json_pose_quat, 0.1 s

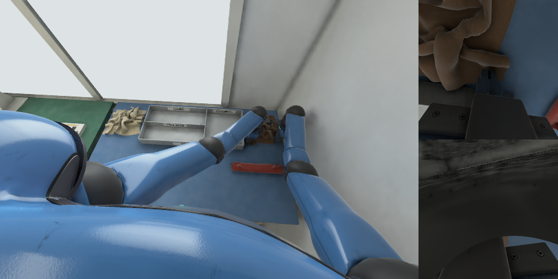R 654 -215 15, 1 0 -100, -98 -21 -1, 3. L 602 -59 14, 1 -1 -100, -98 -22 0, 3. Base. Camera 92 20 792, 49 15 -86, 29 -96 0
{"right": {"position": [0.654, -0.215, 0.015], "rotation": [0.001, -0.779, 0.627, -0.004], "gripper": 0.003}, "left": {"position": [0.602, -0.059, 0.014], "rotation": [0.002, 0.780, -0.625, 0.005], "gripper": 0.003}, "base": [0.000, 0.000, 0.000]}

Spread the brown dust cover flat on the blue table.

{"right": {"position": [0.657, -0.215, 0.010], "rotation": [-0.001, -0.779, 0.627, -0.002], "gripper": 0.000}, "left": {"position": [0.606, -0.058, 0.009], "gripper": 0.000}}
